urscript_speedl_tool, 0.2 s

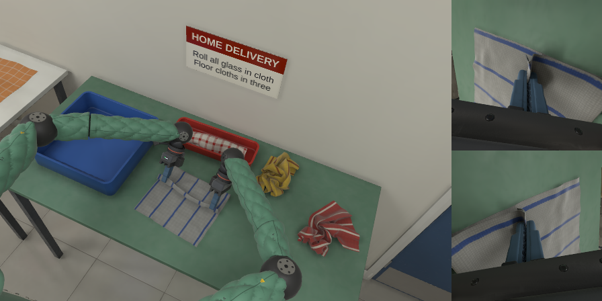R 51 1261 735, -30 81 -51, -41 -59 -70, 2. L -146 1261 853, -29 81 -51, 41 59 69, 3. Camera 2140, 6 78 63, 100 -8 0

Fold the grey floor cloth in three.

speedl(in_tool([-0.002, -0.001, 0.000, -0.28, 0.00, 0.00]), a=5) # right
rq_move(215) # right
speedl(in_tool([-0.004, 0.000, 0.000, 0.25, -0.01, 0.00]), a=5) # left
rq_move(217) # left
